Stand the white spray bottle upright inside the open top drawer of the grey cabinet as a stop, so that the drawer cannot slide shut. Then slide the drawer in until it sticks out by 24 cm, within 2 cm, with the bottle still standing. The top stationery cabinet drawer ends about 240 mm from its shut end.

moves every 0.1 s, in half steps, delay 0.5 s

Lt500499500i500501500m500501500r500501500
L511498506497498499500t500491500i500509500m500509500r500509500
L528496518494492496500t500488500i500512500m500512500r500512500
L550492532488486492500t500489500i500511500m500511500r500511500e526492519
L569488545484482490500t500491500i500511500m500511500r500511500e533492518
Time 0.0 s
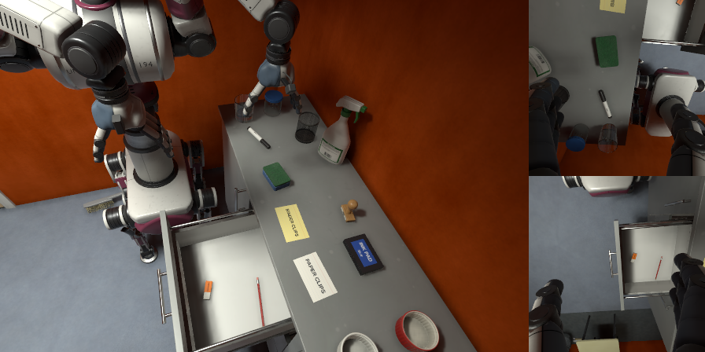C550 R434621363500600500595500532126t500425645i523574647m500574647r477574647e360538380 L513626417500600500405500468126t500576645i523426647m500426647r477426647e449525436

L583486552483480486500t500493500i500511500m500511500r500511500e542492518
L589486554480478485500t500494500i500511500m500511500r500511500e547494520
L590486555480478485500t500494500i500511500m500511500r500511500e550496523
L590486557480476485500t500493499i500511500m500511500r500511500e553498524
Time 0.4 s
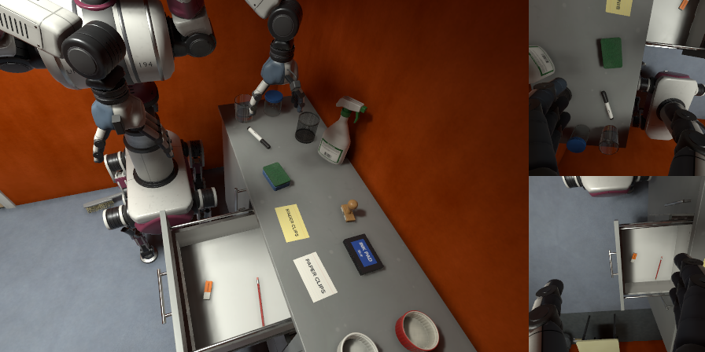C550 R434621363500600500595500532126t500425645i523574647m500574647r477574647e360538380 L518625420503600495407501463109t500565645i523438647m500438647r477438647e452524439

L590486557480476485500t500492499i500511500m500511500r500511500e555500523
L590486557480476485500t500491500i500504500m500504500r500504500e557504524
L589486554481478487500t500491500i500505500m500505500r500505500e556506525
L585488551483478486500t500490500i500504500m500504500r500504500e556510516
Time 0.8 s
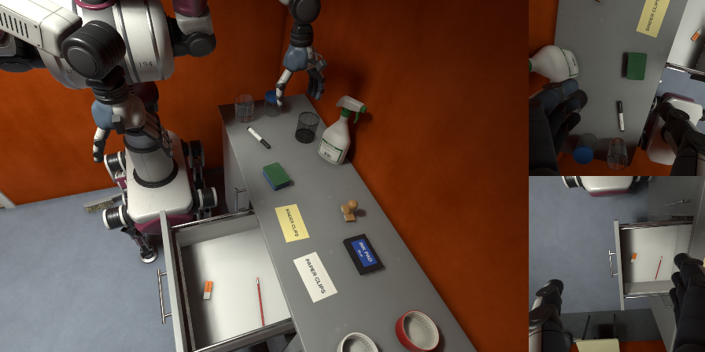C550 R434621363500600500595500532126t500425645i523574647m500574647r477574647e360538380 L537622431514597482414503449090t500558646i523450647m500450647r477450647e462522443

L573490543483480488500t500490500e548512504
L555492534487486491500t500498500e539512498
L534494522492492493500t500488499i500509499m500509499r500509499e523508498
Lt500498500i500501500m500501500r500501500
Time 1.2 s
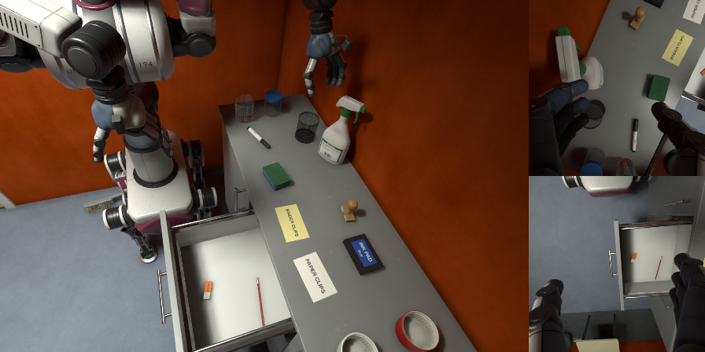C550 R434621363500600500595500532126t500425645i523574647m500574647r477574647e360538380 L556619443526592471424502435072t500549645i523459647m500459647r477459647e474523449

L503500501499498498500t500486498i500506499m500506499r500506499
Lt500501500i500497500m500497500r500497500
Li500497500m500497500r500497500
hold
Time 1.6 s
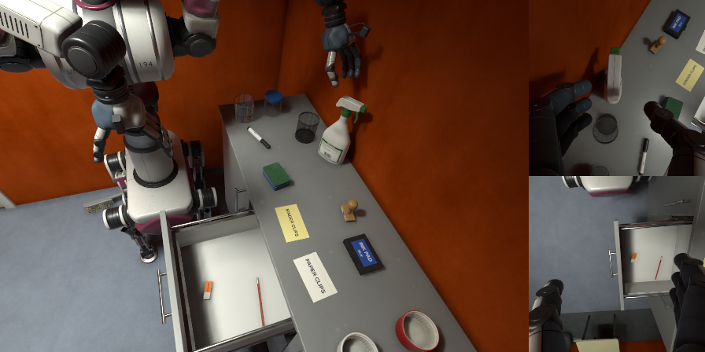C550 R434621363500600500595500532126t500425645i523574647m500574647r477574647e360538380 L569617450536587466431500427060t500541645i523464647m500464647r477464647e483525449

hold
L504512494t500495500i500505500m500505500r500505500e510508484
L510528489t500495500i500505500m500505500r500505500e522518468
L518542481t500495500i500505500m500505500r500505500e534530455
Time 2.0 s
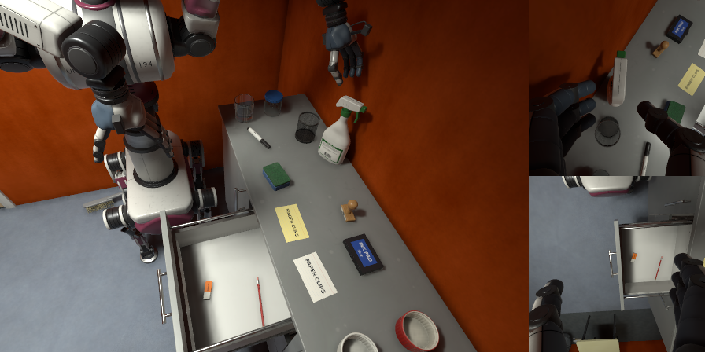C550 R434621363500600500595500532126t500425645i523574647m500574647r477574647e360538380 L569617450537587466432500427053t500536645i523465646m500465646r477465646e483525449

L521548479t500496500i500502500m500502500r500502500e540538448
L521552479t500487497i500506499m500506499r500506499e542540452
L519550480t500495499i500503500m500503500r500503500e536530472
L517540483t500501500i500501500m500501500r500501500
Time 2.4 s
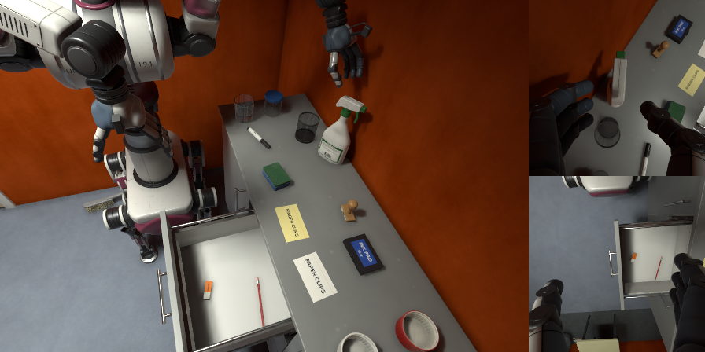C550 R434621363500600500595500532126t500425645i523574647m500574647r477574647e360538380 L570620449537587466432500427051t500535645i523467647m500467647r477467647e485527446

L512528488
L506516495
hold
hold
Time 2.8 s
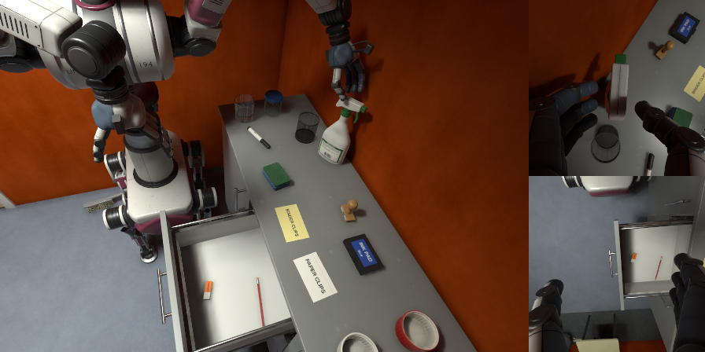C550 R434621363500600500595500532126t500425645i523574647m500574647r477574647e360538380 L574630445536587466432500427038t500527644i523471646m500471646r477471646e494535437

Lt500496500i500504500m500504500r500504500
Lt500488500i500512500m500512500r500512500
hold
Lt500488500i500512500m500512500r500512500
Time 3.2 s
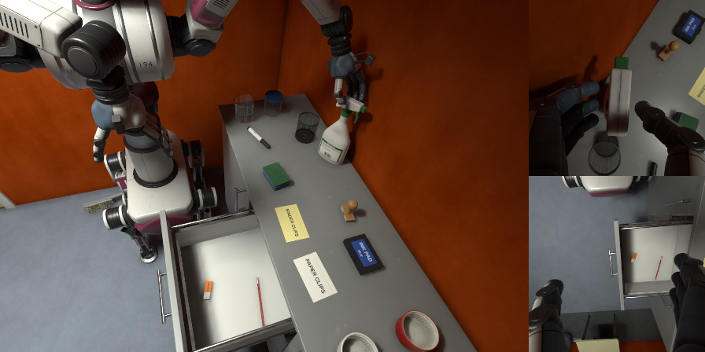C550 R434621363500600500595500532126t500425645i523574647m500574647r477574647e360538380 L576634443537587466432500427043t500531645i523471646m500471646r477471646e496536437

Lt500497500i500502500m500502500r500502500
Lt500489496i500504498m500504498r500504498
Lt500479490i500509496m500509496r500509496
Lt500473486i500513495m500513495r500513495
L499496498t500475487i500513495m500513495r500513495
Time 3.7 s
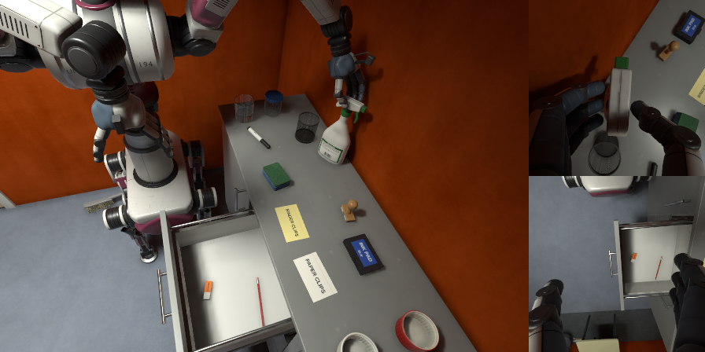C550 R434621363500600500595500532126t500425645i523574647m500574647r477574647e360538380 L576634443537587466432500427024t500522645i523480647m500480647r477480647e496536437

L495484498t500474487i500515495m500515495r500515495
L492466497500502500500
L488446497
L484432499
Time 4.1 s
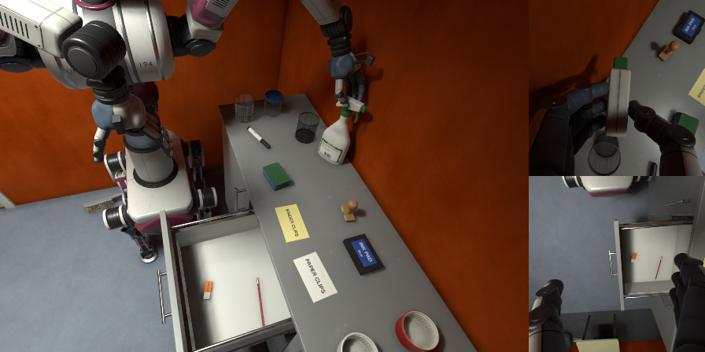C550 R434621363500600500595500532126t500425645i523574647m500574647r477574647e360538380 L576634443537587466432500427018t500519644i523483646m500483646r477483646e496536437

L486436498e462488485
L488450497
L492472497
hold
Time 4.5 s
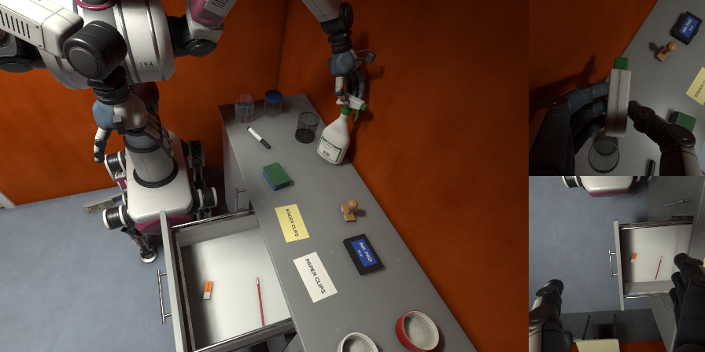C550 R434621363500600500595500532126t500425645i523574647m500574647r477574647e360538380 L575629442536587466431500427018t500519644i523483646m500483646r477483646e492534437

L501494502
hold
hold
L488494479500506500500
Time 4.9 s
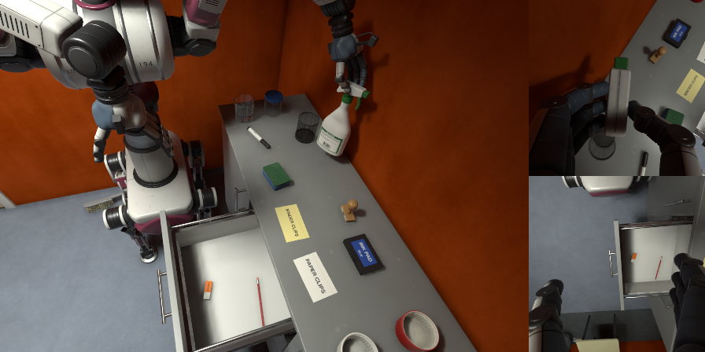C550 R434621363500600500595500532126t500425645i523574647m500574647r477574647e360538380 L573619442536587466431500427018t500519644i523483646m500483646r477483646e486532434

L477496455500512500500
L467496429500520500500
L460496413500526500500
L454494405498530501500e464502475
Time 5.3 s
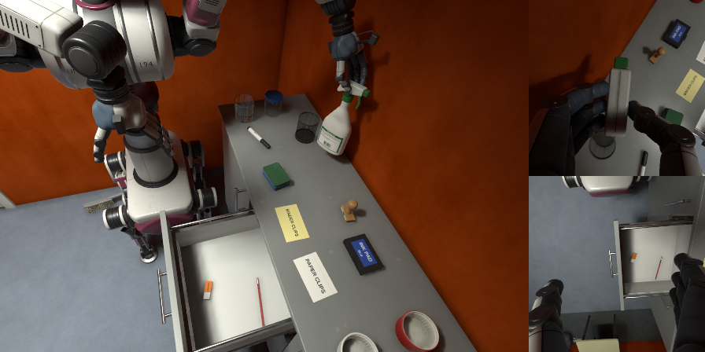C550 R434621363500600500595500532126t500425645i523574647m500574647r477574647e360538380 L573619442536587466431500427018t500519644i523483646m500483646r477483646e486532434

L448494403498532501500
L444496403498534501500
L442494403500536500500
L439494407498538501500e466502483
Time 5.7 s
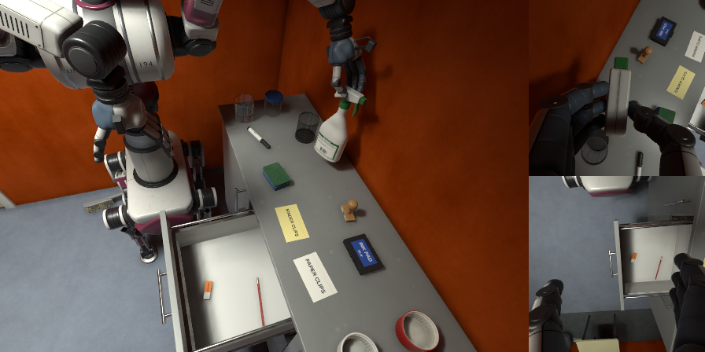C550 R434621363500600500595500532126t500425645i523574647m500574647r477574647e360538380 L567619428532587462422501437018t500519644i523483646m500483646r477483646e480532431

L435494411498538501500
L430496416498536501500
R497502499 L427494419498532501500
R495516489497498495500 L421494424498530501500e453504484
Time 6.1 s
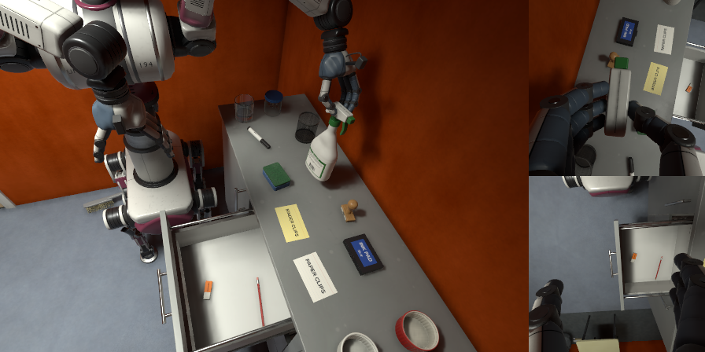C550 R434621363500600500595500532126t500425645i523574647m500574647r477574647e360538380 L555619407521587455409500458018t500519644i523483646m500483646r477483646e472532426

R492534477496498491500 L414494430500528500500
R484556461493496485500 L405496438500528500500t500475488m500515494r500515494
R480572452491496480500 L400494447498528501500
R477580447490496478500 L397494459498528501500e455484526
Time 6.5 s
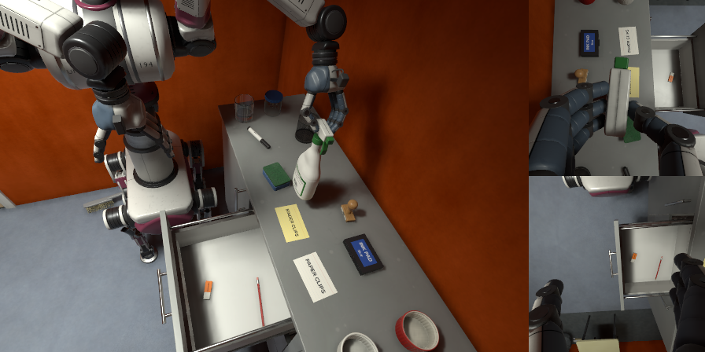C550 R434621363500600500595500532126t500425645i523574647m500574647r477574647e360538380 L541619388509587451402500483018t500519644i523483646m500483646r477483646e465533422

R478584444487494477500 L393496468498530501500e468472546
R478586442487494477500 L393500473499532503500e481470553
R478588442487494477500 L393506475501534502500e491476546
R478588439486494475500 L398518475501534502500e506480537
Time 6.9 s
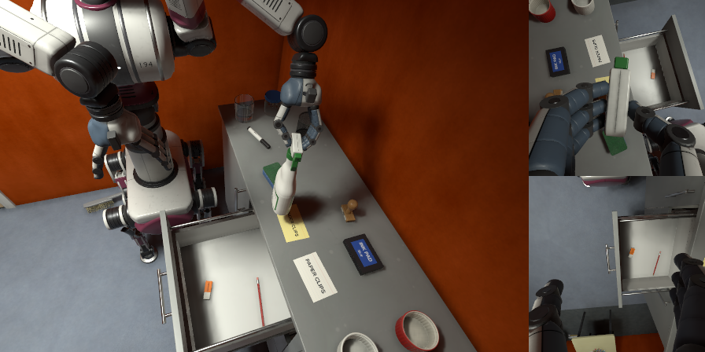C550 R432632355510599496594492534126t500425645i523574647m500574647r477574647e356541375 L521619374499587450400501503018t500519644i523483646m500483646r477483646e452534421

R479586439486496475500 L406534478498532501500e510490517
R478586444489496476500 L421558482498520501500e513502494
R478588442489494476500e532536479 L438582485e539506484
R478590438487494477500e550540484 L460598490e564514472
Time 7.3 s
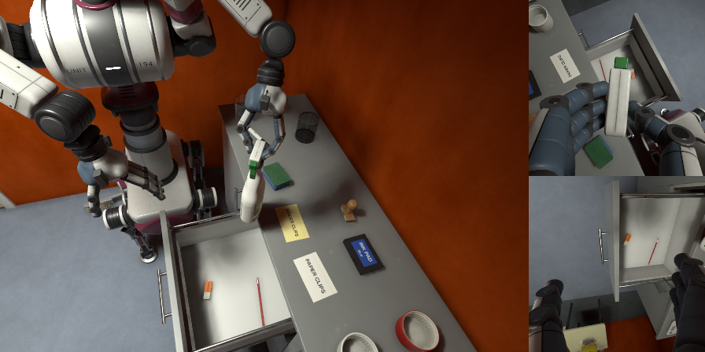C550 R428650343526596488590480539126t500425645i523574647m500574647r477574647e351548368 L498621368487587452403500526018t500519644i523483646m500483646r477483646e447529429

R479588437485496478500e552552478 L479604497e575526458
R479588441487496477500 L487608500e577540447
R479588437486496475500 L490608498e568552438
R483592444486494475500 L494606501e550562433
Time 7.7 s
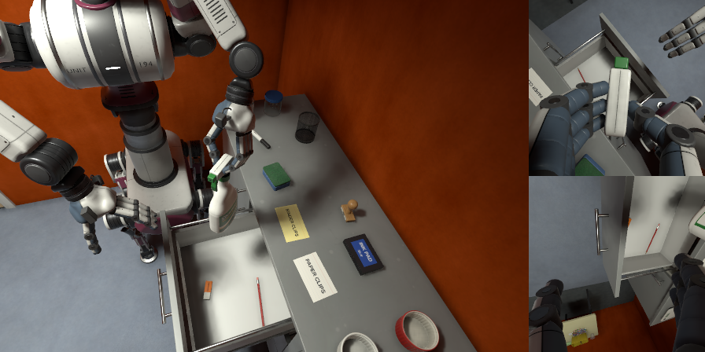C550 R424669331543589483584468545126t500425645i523574647m500574647r477574647e352556362 L481633363481587454408501540018t500519644i523483646m500483646r477483646e450528430

R488596450487494477500 L496600502e526572428
R495600460490496483500 L499596503e508578428
R504602471493500490500 L501592502
R513598485 L502580504
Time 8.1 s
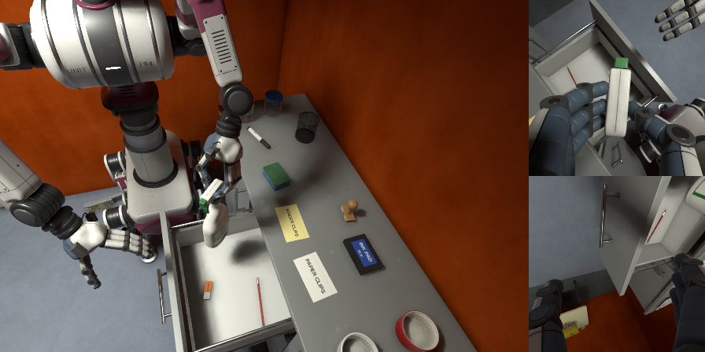C550 R420687318558578477576459551126t500425645i523574647m500574647r477574647e358571355 L477656362480587454408500540018t500519644i523483646m500483646r477483646e465536419

R518588496 L501562502
R516568501497500499500e520570506 L499546503
R512548503 L499532503
R507524501 L502516504
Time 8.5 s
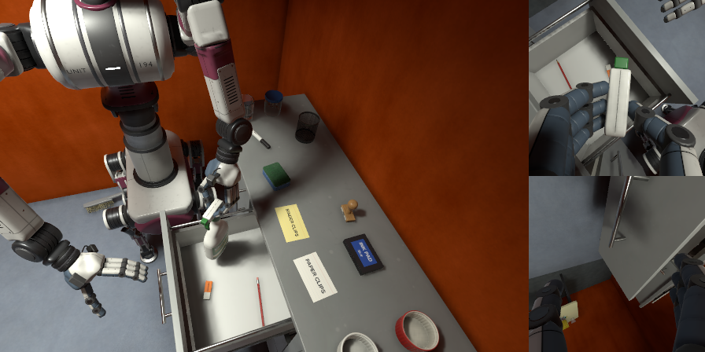C550 R419708310568569475568453556126t500425645i523574647m500574647r477574647e357595348 L476678362480587454408500540018t500519644i523483646m500483646r477483646e469552403

R501508502500502500500 L501502502
hold
hold
hold
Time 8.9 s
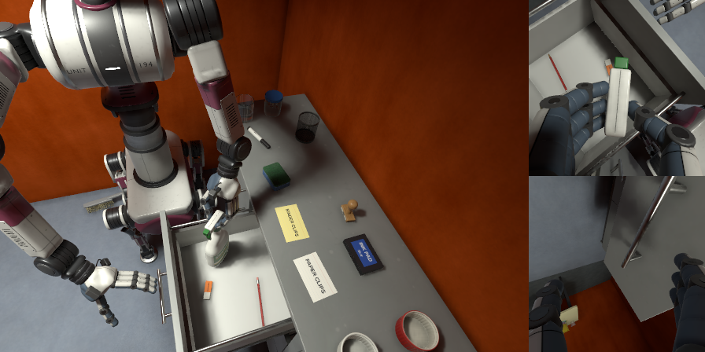C550 R422723309569568474568453557126t500425645i523574647m500574647r477574647e360611349 L476690362480587454408500540018t500519644i523483646m500483646r477483646e468563396

L500502500t500487495i500508497m500508497r500508497
Lt500501500i500501500m500501500r500501500
Lt500502500i500499500m500498500r500498500
Lt500502500i500497500m500497500r500497500
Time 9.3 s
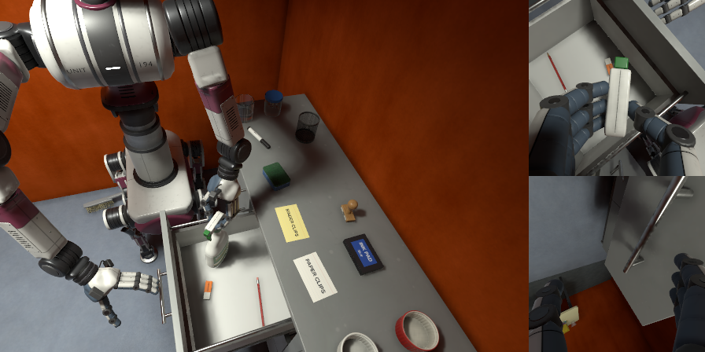C550 R422724310568568473568453556126t500425645i523574647m500574647r477574647e361612349 L476690362480586454408500540018t500519644i523483646m500483646r477483646e468563396

Lt500502500i500496500m500496500r500496500
Lt500508500i500491500m500491500r500491500
L500500500t500514500i500488500m500488500r500488500
Lt500515500
Lt500513500
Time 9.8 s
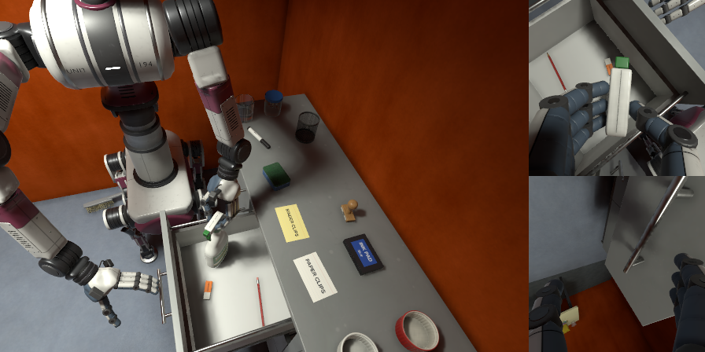C550 R422724310568568473568453556126t500425645i523574647m500574647r477574647e361612349 L476691362480586454408500540022t500522644i523482646m500481646r477481646e469563396

Lt500506500i500497500
L503490505t500507500i500491500m500491500r500492500
L505472515t500511500i500484500m500484500r500484500
L509446524
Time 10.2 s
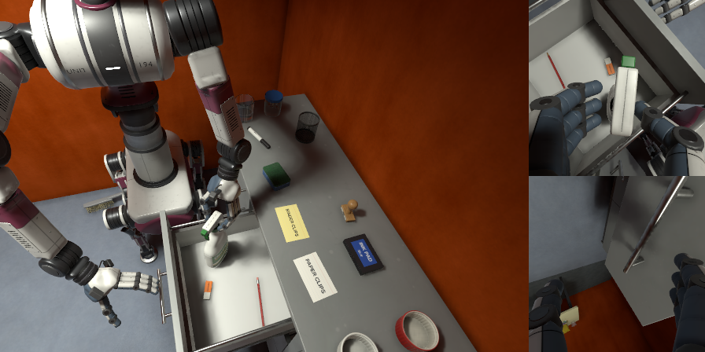C550 R422724310568568473568453556126t500425645i523574647m500574647r477574647e360612349 L476691362480587454408500540044t500533644i523471647m500471646r477471646e468563396

L513424529
L514408531
L513402527
L509408520
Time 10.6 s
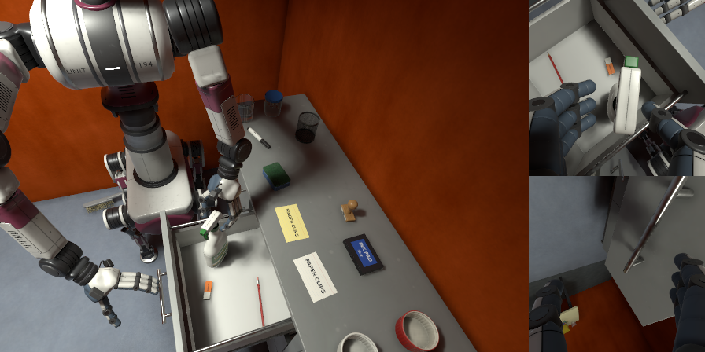C550 R422724310568568473568453556126t500425645i523574647m500574647r477574647e361612349 L477688363480587454408500540062t500542644i523462647m500462647r477462647e469561397

L507424515
L505450511
L503478505
hold
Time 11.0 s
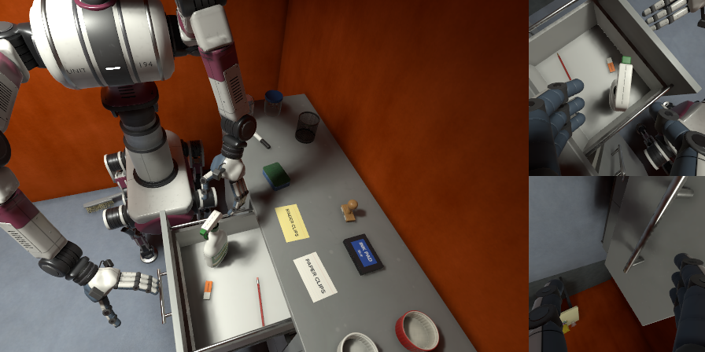C550 R422724310568568473568453556126t500425645i523574647m500574647r477574647e360612349 L480670370480586454408501540077t500549644i523453647m500453646r477453646e470544410

L499500498
hold
R503500501
R517500503 L500500500
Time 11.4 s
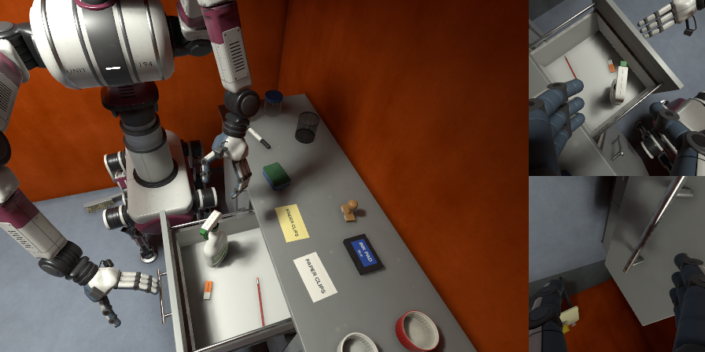C550 R422724310568568473568453556126t500425645i523574647m500574647r477574647e360612349 L481659372480586454408500540078t500549644i523453646m500453646r477453646e470535421

R531500510
R539500513
R540500515
R539500513
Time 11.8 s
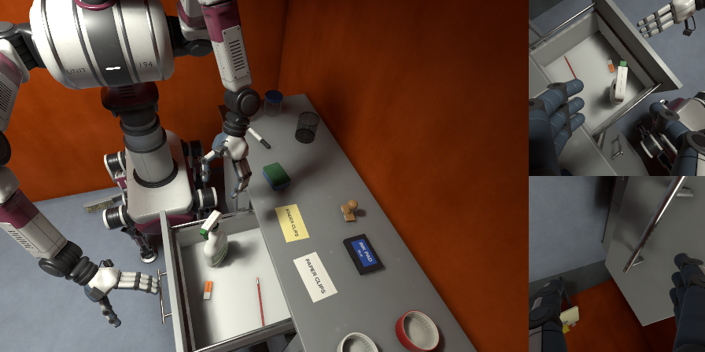C550 R422724310568568473568453556126t500425645i523574647m500574647r477574647e361612349 L481659372480587454408500540078t500549644i523453646m500453646r477453646e469535421

R542498514e531500510
R546500514e536502512
R547500516m500502499r500502499e535502513
R544500515i500503499m500503499e533504513
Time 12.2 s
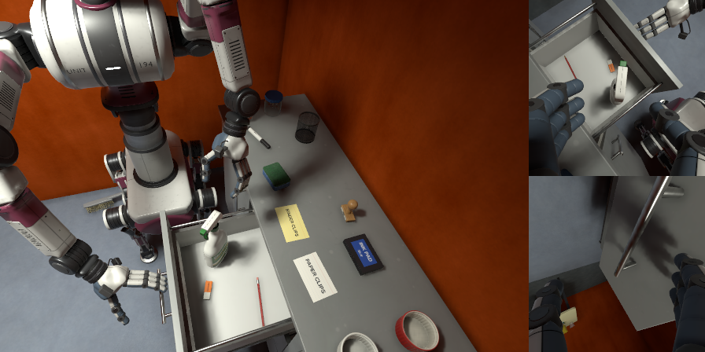C550 R430724312568568473568453556126t500425645i523573647m500573647r477573647e365613350 L481659372480587454408500540078t500549644i523453646m500453646r477453646e469535421

R544500515r500503499
R543500513i500504499
R536498510m500504499r500503499
R504492500r500503499
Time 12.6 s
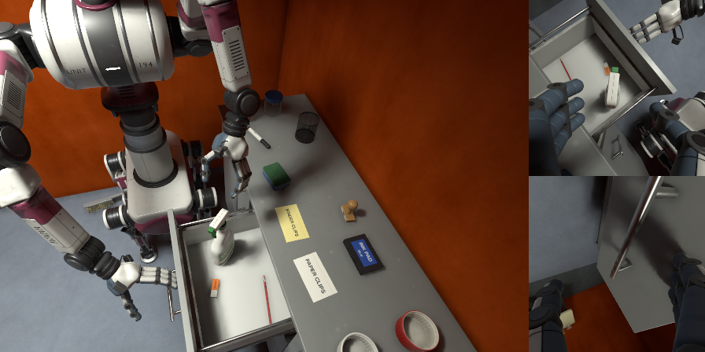C550 R438724315569568474568453556126t500425645i523572647m500572647r477572647e370613352 L481659372480587454408500540078t500549644i523453646m500453646r477453646e469535421

R469486490i500504498m500503499
R437480479i500501499m500500499r500501500
R424476474i500499500m500499500r500499500e451468479
R426476475m500499500e454470482
